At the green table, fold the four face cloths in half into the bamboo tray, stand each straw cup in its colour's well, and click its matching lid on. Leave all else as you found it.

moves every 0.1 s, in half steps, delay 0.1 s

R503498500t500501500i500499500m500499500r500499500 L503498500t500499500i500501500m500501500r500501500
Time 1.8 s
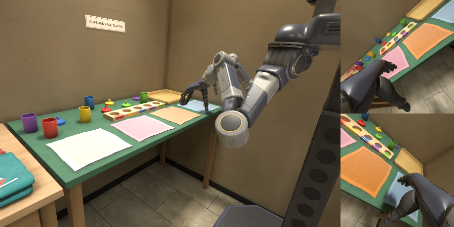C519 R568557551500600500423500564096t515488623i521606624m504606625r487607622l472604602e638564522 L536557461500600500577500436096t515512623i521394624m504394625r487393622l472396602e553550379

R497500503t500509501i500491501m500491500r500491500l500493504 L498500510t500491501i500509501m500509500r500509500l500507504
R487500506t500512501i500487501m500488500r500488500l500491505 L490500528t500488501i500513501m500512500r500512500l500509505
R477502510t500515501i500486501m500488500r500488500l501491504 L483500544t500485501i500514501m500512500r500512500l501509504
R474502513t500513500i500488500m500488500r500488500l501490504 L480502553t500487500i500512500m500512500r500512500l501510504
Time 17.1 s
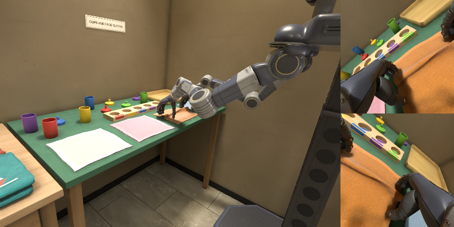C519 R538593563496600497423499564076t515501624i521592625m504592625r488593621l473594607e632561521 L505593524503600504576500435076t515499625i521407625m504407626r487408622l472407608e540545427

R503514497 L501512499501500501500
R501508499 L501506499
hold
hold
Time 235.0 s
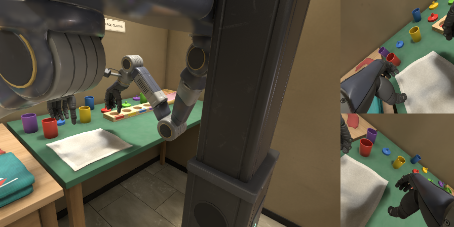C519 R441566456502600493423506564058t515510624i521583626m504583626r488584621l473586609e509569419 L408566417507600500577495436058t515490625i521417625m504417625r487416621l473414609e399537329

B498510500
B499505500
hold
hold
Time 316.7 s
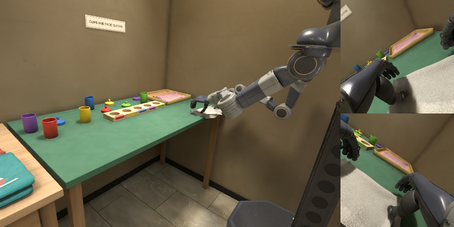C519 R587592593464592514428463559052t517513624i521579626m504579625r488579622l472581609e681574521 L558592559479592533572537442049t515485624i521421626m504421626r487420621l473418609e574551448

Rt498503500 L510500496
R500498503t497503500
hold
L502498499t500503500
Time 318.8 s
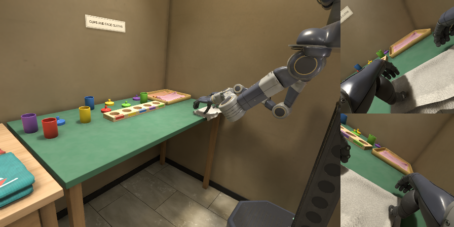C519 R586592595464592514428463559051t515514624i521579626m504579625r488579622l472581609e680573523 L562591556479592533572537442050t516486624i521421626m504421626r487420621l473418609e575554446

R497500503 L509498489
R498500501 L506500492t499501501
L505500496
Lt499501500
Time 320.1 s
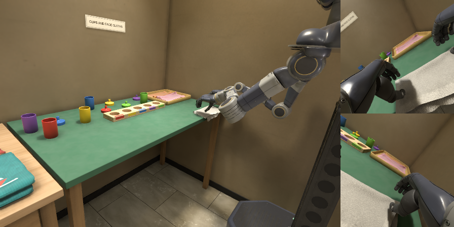C519 R586586595462591518429459558035t515522624i521572626m504571625r488569622l472571610e680574521 L564586553475591534571541443034t515479625i521430626m504430626r487429621l472427610e575554443

R518488481508502503500t500506499i500495499l500502500 L505488482502500509500t500492498i500505499m500502499r500501500l500501500
R522490476508500503500t501513497i500491498m500496499l500502500 L510490478502500509500t500499500i501500500m500499500
R528492471507500505500t500499500i500501500m500500501 L510492475504498507500i500499500m500499500l500499500
R532492467508502506500m500501500 L513492473505498509500
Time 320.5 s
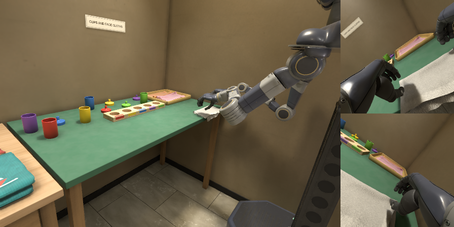C519 R590584592460589523431454556022t516530623i521566624m504568625r488569622l472572609e684575517 L565584549469589535569546444026t515473623i521433625m504432625r487431621l472429610e575556441

R535494464508502506500t499492502i500505501m500502501 L516494470502498509500i500499500e506510479
R537494463507502505500 L518496471502498509500e504508480
R535496464505502503500 L515498471504498507500
R534500465505500503500 L516498473502500506500
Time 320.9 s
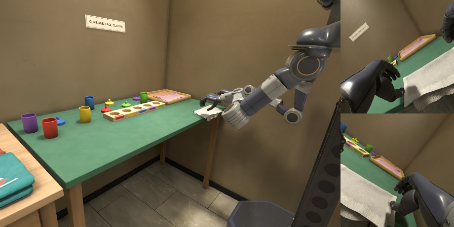C519 R598582584456585529434448554030t515525624i521569625m504569626r488569622l472572609e693576503 L568582543463585537566553446030t515476624i521431625m504431625r487431621l472428610e577559435

R531500468504500505500 L515498474502500506500
R526500472503500503500 L513500478
R515498484 L508500488501500502500
R506498495501500502500
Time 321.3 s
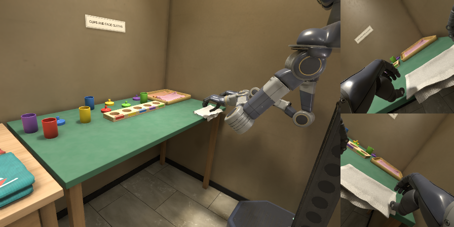C519 R604582577454583531435445552030t515525624i521569625m504569626r488569622l472572609e698575496 L571582538460583539564556448030t515476624i521431625m504431625r487431621l472428610e579561431

hold
hold
R507494496503500503500t500496500i500504500m500504500r500504499l500504500 L506492495504500505500t500504500i500495500m500495500r500495500l500495500
R515486493507500508500t500491500i500509500m500509500r500510499l500509500 L512484489507500508500t500506500i500494500m500494500r500494500l500494500
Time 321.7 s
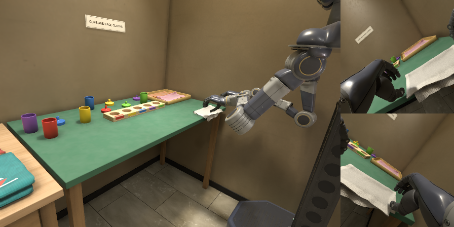C519 R604582577453582532436444552030t515525624i521569625m504570626r488570622l472572609e698575495 L571582538459583539564556448030t515476624i521431625m504431625r487430622l472428610e579561430

R519480491509500511500 L517480486508498509500
R522478492511500512500r500505500 L518478484511498512500
R523478490511500512500 L519476486510500515500e499500493
R525478492511500512500t500499500 L517476486509500513500
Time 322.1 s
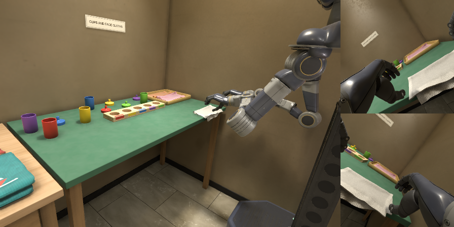C519 R608578576447576538441435548047t515516624i521578625m504578626r488579621l472581609e703573489 L574577535452576544559565452041t515481624i521425625m504425625r487425622l472422610e581562428

R520482493509500511500 L515480487509500511500
R516486494507500508500 L514484488507500508500
R510492496504500505500 L508490493504500505500
hold
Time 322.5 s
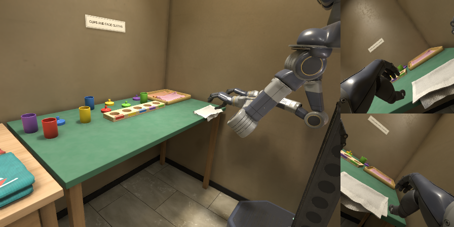C519 R612574575442570542446428544048t515516624i521578625m504578626r488579621l472581609e707572486 L577573533447570549554572456042t515482624i521425625m504425625r487425622l472422610e581562427

hold
hold
hold
R502506499e495508497 L502506499e498508501
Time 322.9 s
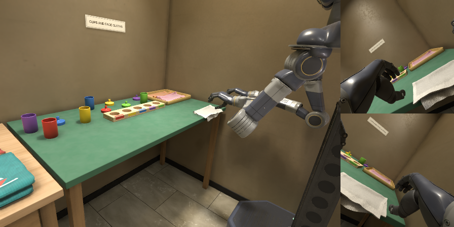C519 R612574575442569542446428544048t515515624i521578625m504578626r488579621l472581609e707572486 L577573533447569549554572457042t515482624i521425625m504425625r487425622l472422610e581562427

R502522499e495524497 L502522499e498522501
R502536499e497538500 L502536499e500536500
R502546499e501542502 L502546499e502542499
R502548499e503542500 L502548499e502542499
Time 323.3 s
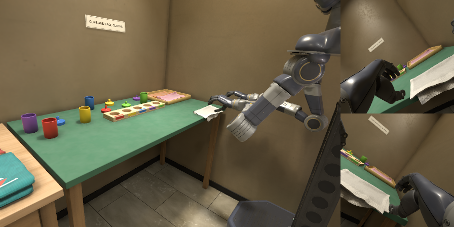C519 R612580575442570542446428544048t515515624i521578625m504578626r488579621l472581609e706576486 L577579533447569549554572456042t515482624i521425625m504425625r487425622l472422610e581567427

R502546499e501540502 L502546499e502542499
R502542499e500540500 L502542499e500540500
R502540499e498540501 L502538499e500540500
R502538499e498540501 L502538499e500540500
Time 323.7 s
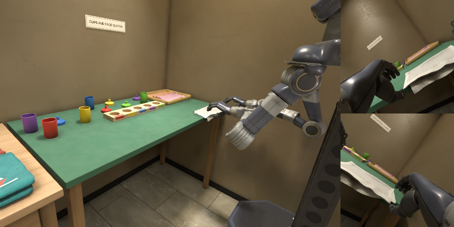C519 R612590575442569542446428544048t515515624i521578625m504578626r488579621l472581609e707585486 L577589533447569549554572457042t515482624i521425625m504425625r487425622l472422610e581576427

R502536499e498540501 L502536499e500540500
R502530499e496540501 L502530499e497538500
R502518499e494536500 L502518499e496530501
hold
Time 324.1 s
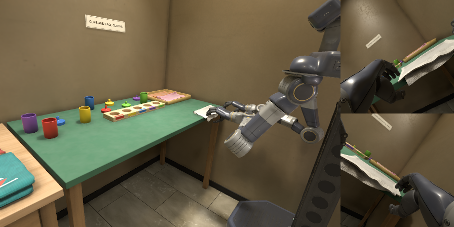C519 R612598575442570542446428544048t515515624i521578625m504578626r488579621l472581609e706596486 L577597533447569549554572456042t515482624i521425625m504425625r487425622l472422610e581587427

hold
hold
hold
hold
R497500503 L494500502
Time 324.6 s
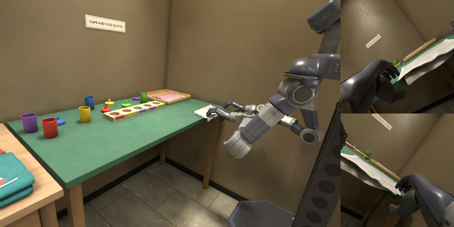C519 R612598575442570542446428544048t515515624i521578625m504578626r488579621l472581609e706596486 L577597533447569549554572456042t515482624i521425625m504425625r487425622l472422610e581587427

R491500508 L490500506
R487500509 L488500511
R485500510 L485500513
R485498513 L481498514
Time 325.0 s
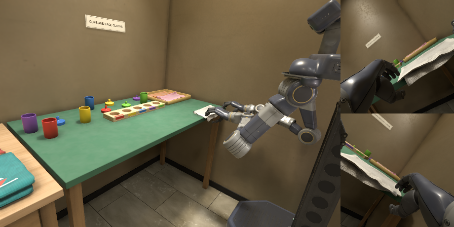C519 R610598576442570542446428544048t515515624i521578625m504578626r488579621l472581609e704597487 L575597535447569549554572456042t515482624i521425625m504425625r487425622l472422610e580587428

R483498514 L481498514
R483500514 L481498514
R483500514498500501500 L481500514
R483498514 L482498513
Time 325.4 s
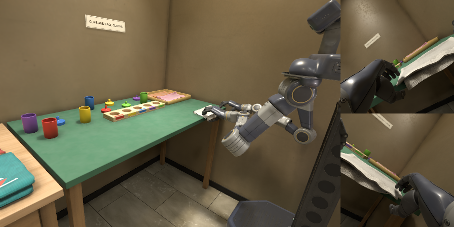C519 R606598580442570542446428544048t515515624i521578625m504578626r488579621l472581609e701599492 L570597538447569549554572456042t515482624i521425625m504425625r487425622l472422610e579585430

R486500512 L484498512
R488500508 L485498510
R490500506 L488500508
hold
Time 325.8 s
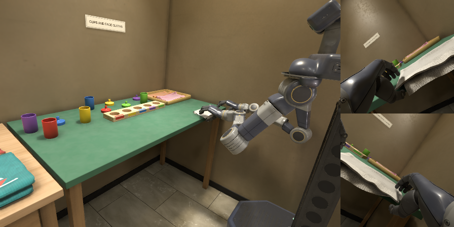C519 R603599583441570542446428544048t515515624i521578625m504578626r488579621l472581609e698600495 L566597541447569549554572456042t515482624i521425625m504425625r487425622l472422610e578584431

R500498500 L500498500
hold
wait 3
R503498497t500505500i500495500m500494500r500495500l500495500 L503500497t500494500i500504500m500505500r500505500l500504500
R505496496 L505498496
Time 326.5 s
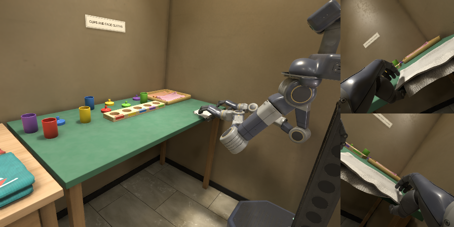C519 R602598583441570542446428544048t515516624i521578625m504578626r488579621l472581609e698600496 L566597542447569549554572457041t515481624i521425625m504425625r487425622l472422610e578584432

R505496496t500505500m500494500r500495500l500495500 L505498496i500504500m500505500r500505500l500504500
R505496496t500504500i500496500m500494500r500495500l500495500 L505498496t500496500i500504500m500505500r500505500l500504500e494496500
R505496496t500504500i500496500m500494500r500495500l500495500 L503498495t500496500i500504500m500505500r500505500l500505500
R505498496t500504500i500496500m500494500r500495500l500495500 L503498495t500496500i500504500m500505500r500505500l500505500
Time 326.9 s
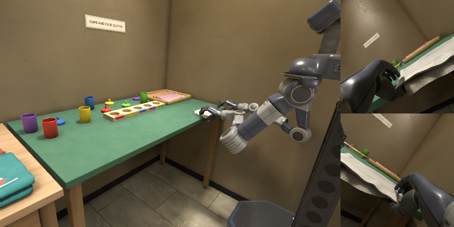C519 R603598583441569542446428544034t515522624i521572625m504570626r488571621l472573609e698600496 L566597541447569549554572457028t515475624i521431625m504432625r487432622l472428610e577584432

R505498496t500504500i500496500m500494499r500496500l501495500 L505498496t500496500i500504500m500505500r500505500l501506500
R506496495t500504500i500496500m500494499r500496500l501495500 L505498496t500496500i500504500m500505500r500505500l501506500
R506496495t500504500i500496500m500494500r500496500l500495500 L505498496t500496500i500504500m500505500r500505500l500506500
R505496496t500504500i500496500m500495500r500496500l500495500 L505498496t499496500i500504500m500505500r500505500l500506500
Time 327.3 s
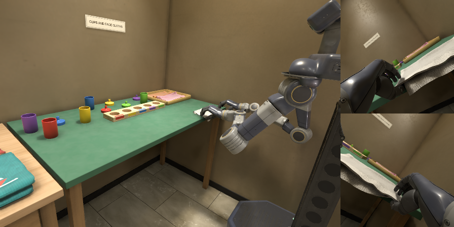C519 R604597582441570542446428544022t515527624i521566625m504562625r488565621l473566609e699599494 L567597540447569549554572457016t516469624i521436625m504439625r487439622l473437610e577584431

R505496496t500505500i500496500m500495500r500496500l500495500 L505498496t499496500i500504500m500505500r500505500l500506500
R505496496t500505500i500496500m500494500r500496500l500494500 L505498496t500495500i500504500m500505500r500505500l500506500
R505496496t500505500i500496500m500494500r500496500l500494500 L505498496t500495500i500504500m500505500r500505500l500506500
R505498496t500505500i500496500m500494499r500496500l500494500 L505498496t500495500i500504500m500505500r500505500l500506500
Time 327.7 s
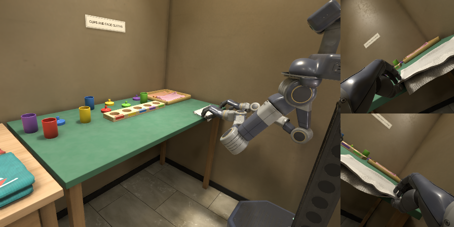C519 R604597581441569542446428544011t515533624i521561625m504556626r488560621l472559609e699599494 L568597540447569549554572456005t515464625i521441625m504445625r487445622l472444610e578584431

R505498496t500505500i500496500m500493499r500496500l500494500 Lt500495500i500505500m500505500r501506500l500506499
R503496495t500505500i500495500r500495500l500494500 Lt500494500i500505500m500506500r501506500l500505499
Rt500505500i500495500m500494500r500495500l500494500 Lt500493500i500506500
R503498497t500506500i500494500r500495500 Lt500491499i499507499m500505499
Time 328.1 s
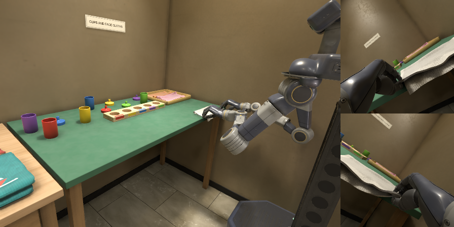C519 R605596581441570542446428544003t515536625i521557626m503551626r488554622l472551610e700599493 L568596540447569549554572457001t515462626i522444627m503449627r488452622l472451609e578584431

Rt500508499i500493499r500495500 Lt500496498i499509498m501504498
Rt500505499i500492499r500495500 Lt501487496i499508497m501506497
Ri500492498r500495500 Lt503471489i499516494m501510495
Rt500514496m501495497 Lt505457479i498522490m501513493
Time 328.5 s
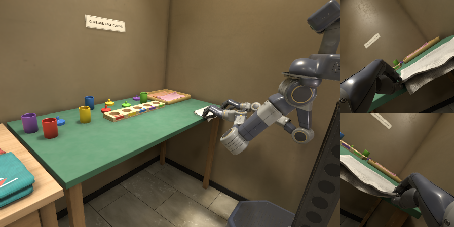C519 R605596581441570542446428544002t515535626i521554627m503550627r488549622l472549610e700599493 L568596540447569549554572457000t514462626i521446627m504450627r488453622l472451609e578584431

Rt502530488i499486494m502491495 Lt506455475i497525488m502515492
Rt505543478i498479489m502487492
Rt505546475i497476488m501486492 Li497526487
Ri497476488 Lt506456475
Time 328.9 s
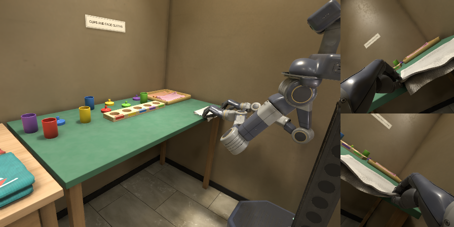C519 R605596581441570542446428544000t515537626i521554626m504550627r488547622l472549610e700599493 L568596540447569549554572457000t515460626i522445627m503451627r488453622l472451609e578584431

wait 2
Rm500485491
R500498500
R500494500 L502496499
R500488500 L500490500
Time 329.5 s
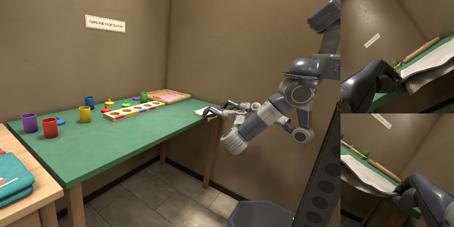C519 R605596581441570542446428544000t515538626i521554626m504550627r488547622l472549610e700599493 L568596540447569549554572457000t515459626i522445627m502451627r488453622l472451609e578584431

R500484500 L500486500
R498482501 L497482500
R498480501 L496478501
R497478503499500498500 L497476503499502498500
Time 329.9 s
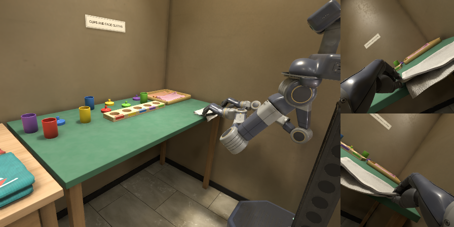C519 R605592581441570542446428544000t515538626i521554626m504550627r488547622l472549610e698600495 L567593540447569549554572456000t515459625i522445627m502451627r488453622l472451609e577584431

R495478504 L497478505
R495478507497500497500 L497478505497500497500
R495480507496500495500 L495480504496498495500
R495480507496500495500 L495480504496500495500
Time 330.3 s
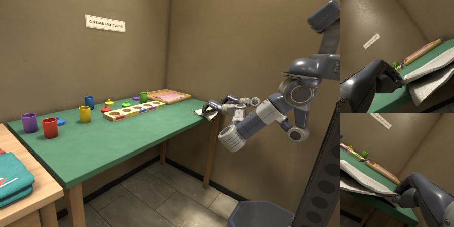C519 R603588583443572540444431546000t515538626i521554626m504550627r488547622l472549610e695600499 L566588541449572547556569455000t515459625i522445627m502451627r488453622l472451609e576582434

R495484507496500495500 L498482504497502497500
R497488505 L500486503497500497500
R498492501499500498500
hold
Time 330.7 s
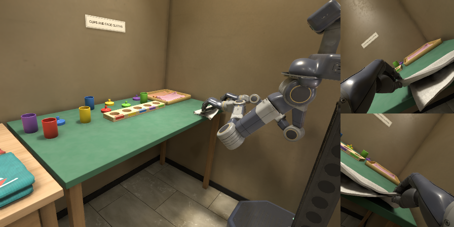C519 R603585584445574538443433547000t515538626i521554626m504550627r488547622l472549610e693601502 L566586542451574546558567453000t515459625i522445627m502451627r488453622l472451609e575581435

hold
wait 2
R498494501497500497500 L497492503497500497500e490490506
R494488505496500495500 L494486505495500494500
R491482508495500494500 L492482507493500492500
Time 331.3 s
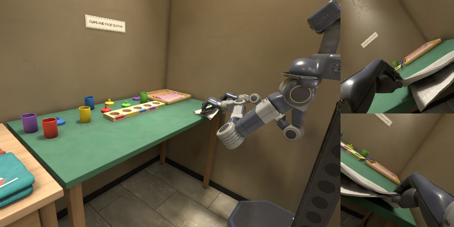C519 R602584584446575538442434548000t515538626i521554626m504550627r488547622l472549610e691601505 L565585543452575545559566453000t515459625i522445627m502451627r488453622l472451609e573579437

R491480508494500490500 L491480505493500492500
R491476508492500488500 L491478505492500491500
R489474509491500489500 L491474508491500489500
R489472512491500489500 L491474511491500487500
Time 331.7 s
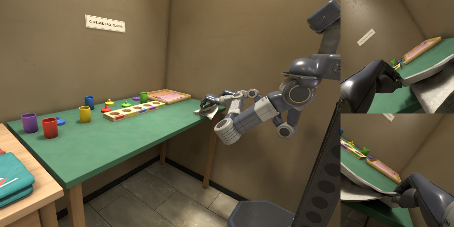C519 R600581586451580534438441551000t515538626i521554626m504550627r488547622l472549610e687600512 L564581544456580541562560449000t514459625i522445627m502451627r488453622l472451609e571577440

R489472512491500489500 L489474509491500487500
R488472511489500488500 L488472511491500489500
R486472512489500488500 L489472509491500489500
R486474512492500488500 L488472508491500489500
